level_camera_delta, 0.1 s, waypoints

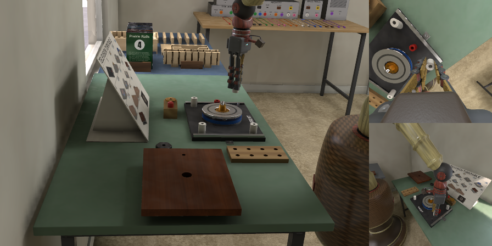R 215 470 1543, -1 100 1, 55 0 83, 21. Base. Camera 577, 2 38 92, 100 -4 0

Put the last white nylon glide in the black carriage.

R509509499500500499492 B501500500
